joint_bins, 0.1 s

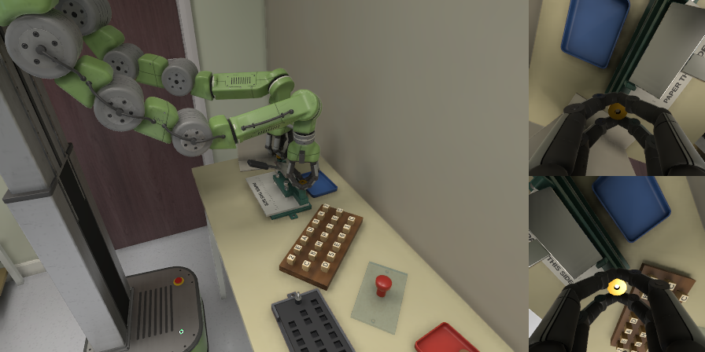R joints -4 35 7 58 137 124 167, 626 -160 899, 0 0 -100, 90 -44 0, 0, tips 19 -5 145, 18 5 145, -18 4 144, -18 -4 143. L joints -18 28 35 29 144 111 -167, 608 27 899, 0 0 -100, -86 -51 0, 0, tips 19 5 144, 18 -5 144, -18 -3 144, -18 7 145. Torso joints 788. Base. Camera 327 -963 1514, 18 81 -57, 97 -24 -4

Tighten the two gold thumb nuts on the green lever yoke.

128 129 128 126 129 127 122 46 128 127 128 128 130 128 128 130 128 128 126 128 128 129 127 129 128 128 135 46 128 130 128 128 126 128 128 126 128 128 130 128 128 128 128 128
